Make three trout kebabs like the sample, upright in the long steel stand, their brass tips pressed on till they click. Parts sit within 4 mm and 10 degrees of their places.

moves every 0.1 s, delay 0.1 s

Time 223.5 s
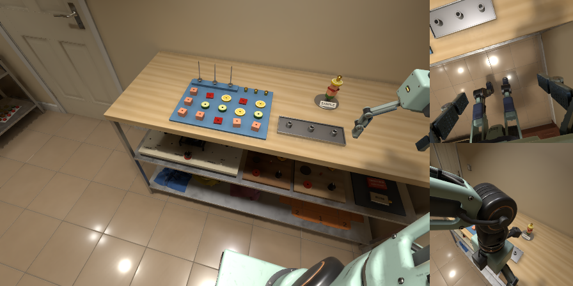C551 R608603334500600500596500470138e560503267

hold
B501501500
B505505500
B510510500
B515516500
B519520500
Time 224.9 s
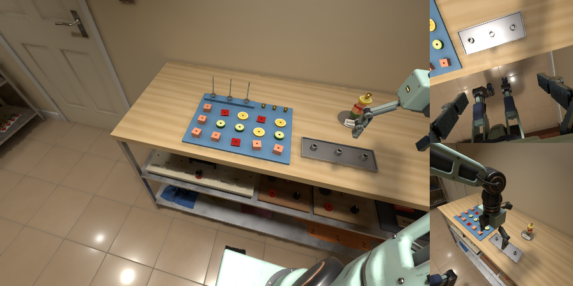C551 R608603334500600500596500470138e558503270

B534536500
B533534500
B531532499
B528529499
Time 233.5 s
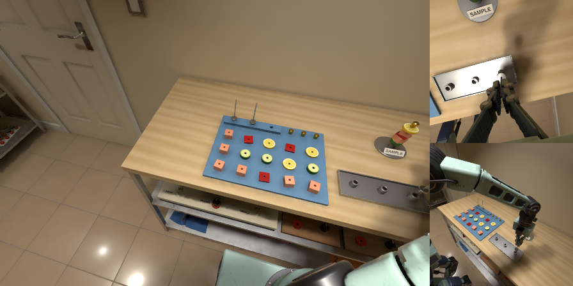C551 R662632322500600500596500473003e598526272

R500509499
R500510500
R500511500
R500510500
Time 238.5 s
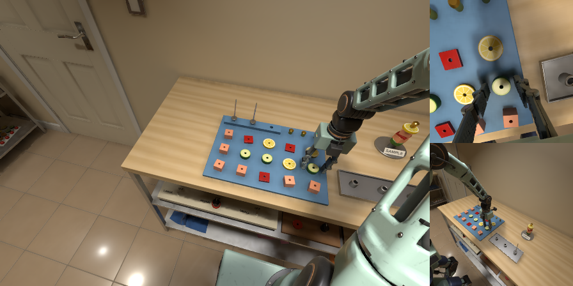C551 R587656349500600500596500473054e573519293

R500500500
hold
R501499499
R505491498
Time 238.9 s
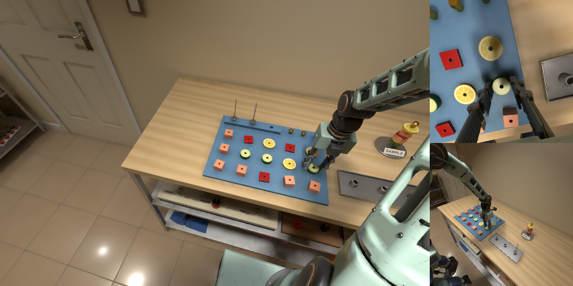C551 R587656349500600500596500473038e573519293

R511481497
R524476493
R537477490
R544478488
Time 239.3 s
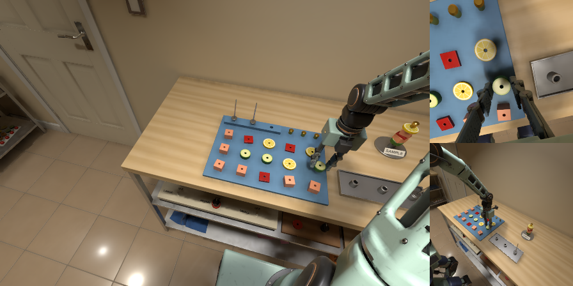C551 R593649347501600500596500473038e574516288

R545479487
R546480486
R546481486
R546481487e515503487
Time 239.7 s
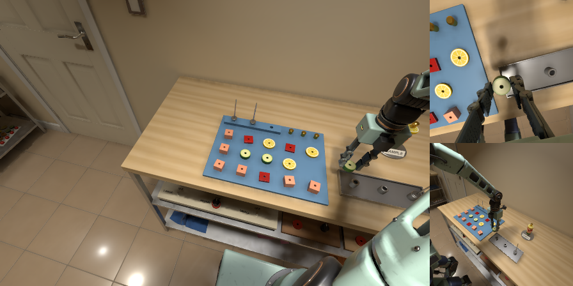C551 R612640341500600500596500473038e578515281

R545480487
R546480487
R546480487
R546481486
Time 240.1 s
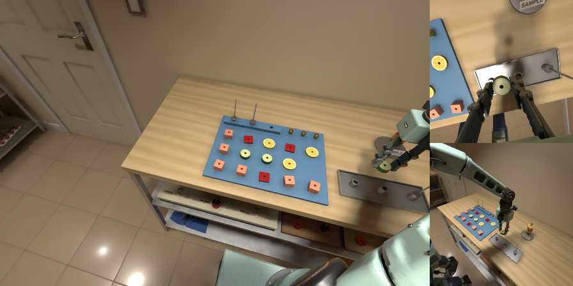C551 R634630335500600500596500473038e586517275

R546482486
R545484487
R544487488
R535493490
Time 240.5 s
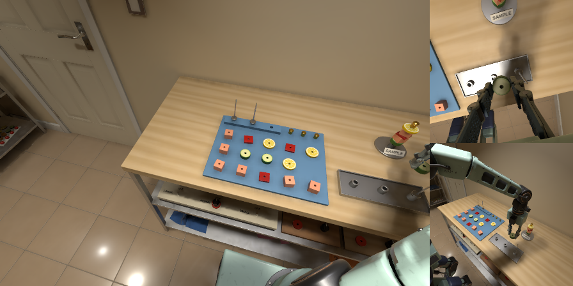C551 R652623329500600500596500473038e591521274

R524497493
R512498496
hold
hold
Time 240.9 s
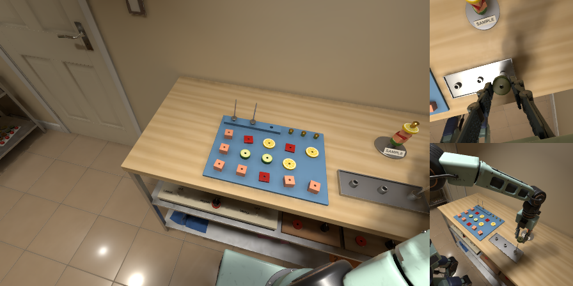C551 R663621326500600500596500473038e597525274

hold
R498503496
R497506491
R497507490
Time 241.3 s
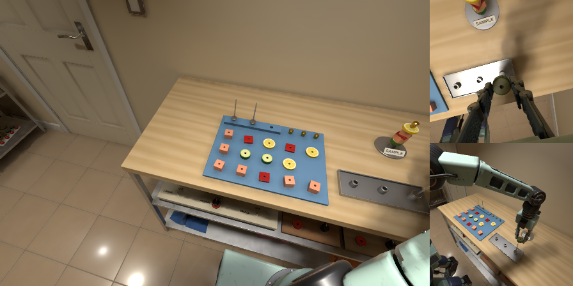C551 R662622325500600500596500473038e596524273

R498508493
R499510497
R499512500
R499518500
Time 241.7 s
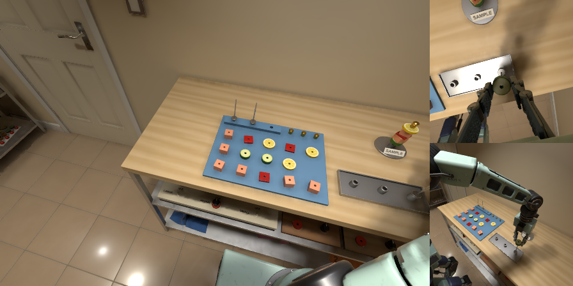C551 R661625322500600500596500473038e596524272

R500524500
R501529500
R500532500e511512502
R500534500e512513502
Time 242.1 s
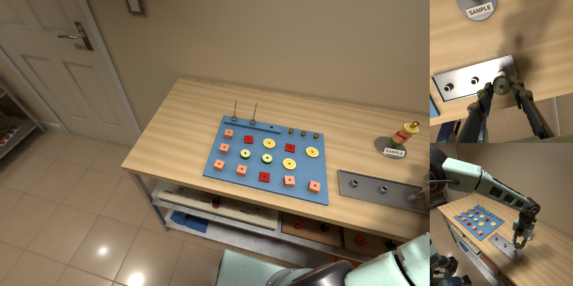C551 R661634322500600500596500473038e599527273

R500531500
R500524501
R499516501
R500507500
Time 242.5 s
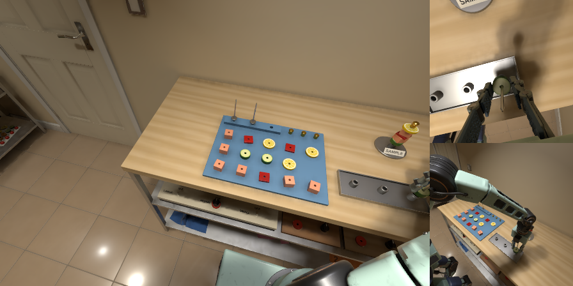C551 R661648322500600500596500473038e603533275

hold
hold
R500500500500500500512
hold
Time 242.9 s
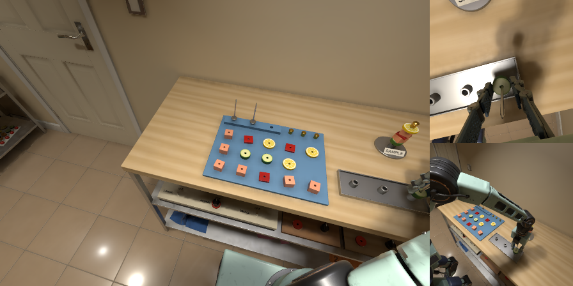C551 R661650322500600500596500473038e604533275

hold
hold
R500498500
R500487500
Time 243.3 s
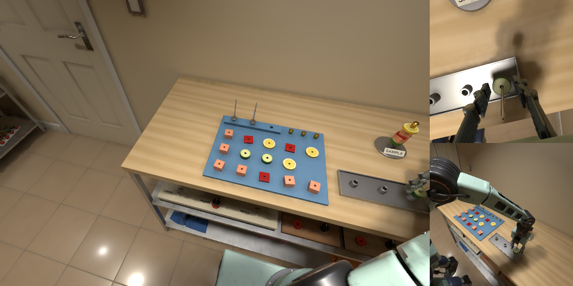C551 R661650322500600500596500473050e604533275

R500473500
R500458499
R498451500
R487453502
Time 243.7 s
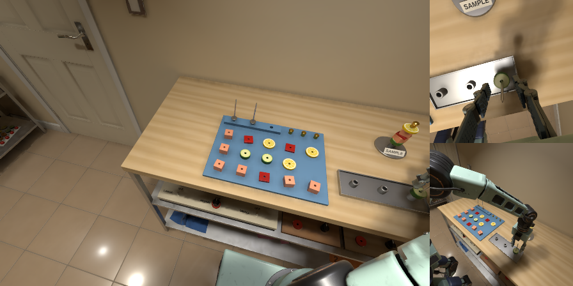C551 R661636322501600500596500472050e598526272

R473463503500501501500
R459482503500502500500
R451502504500503500500
R447513505499504501500
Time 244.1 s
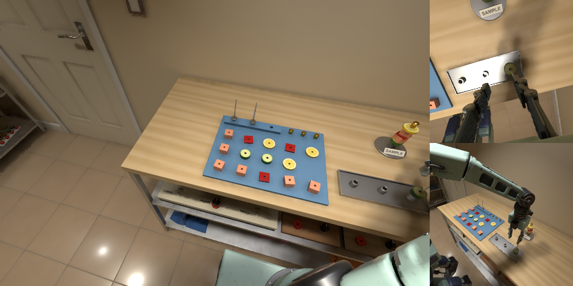C551 R648624323501600501596499471050e586516270

R448517505499504501500
R448518505500503501500
R447518504500503501500
R448518504500503501500e484492501
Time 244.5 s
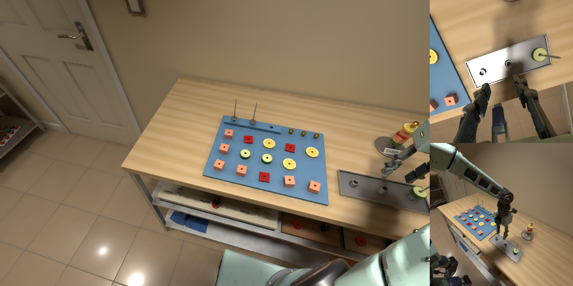C551 R628630325500600500594500466050e579512271

R448519505500503501500e485494502
R448518505500503500500e485495505
R448518505500503500500
R449518505500503501500
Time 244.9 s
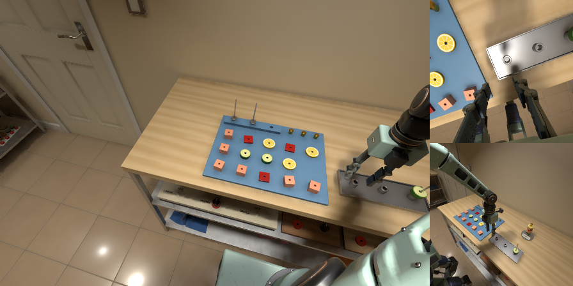C551 R602639328501600500592499461050e569508274

R452517504500503501500
R461514503500502501500
R473509502
R487505501500501501500
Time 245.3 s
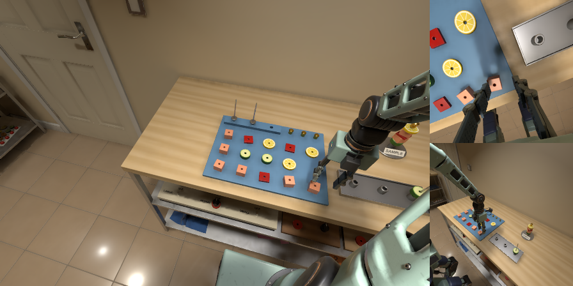C551 R585645330501600500591499458050e566508277

hold
hold
R500500500
R500501500500500500496
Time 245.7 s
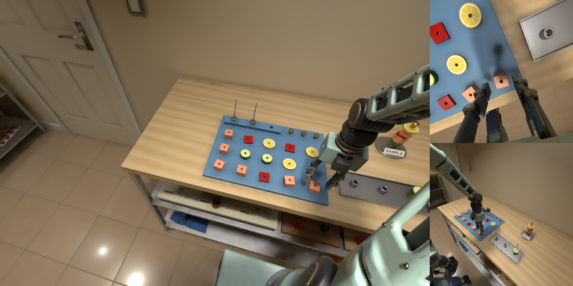C551 R582647330500600500590500457050e565508278

R500509500
R500516500
R500517500
R500513500
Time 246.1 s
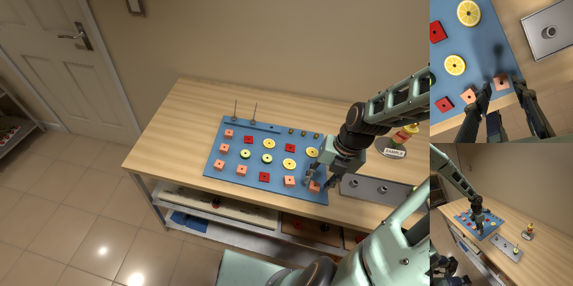C551 R582651330500600500590500457046e567510281

hold
R500502500
hold
hold
R500500500500500500482
